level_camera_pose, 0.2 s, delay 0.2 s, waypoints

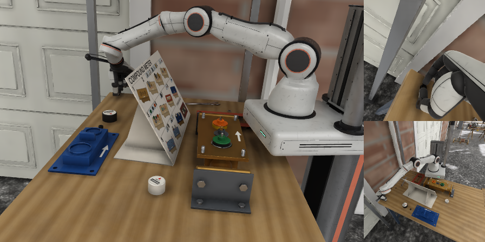R -277 514 1451, 1 100 0, 13 0 99, 1, tips 25 49 154, 26 82 156, 9 61 93, -14 58 83, -30 58 75. Base. Camera 516, 2 40 92, 100 -6 0
R431628613501600500513500599001t500500500i500500500m500500500r500500500l500500500 B500500500

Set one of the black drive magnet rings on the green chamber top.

R431628613501600500513500599000t501504498i501497498m500501497r500502498l500501498 B499499500
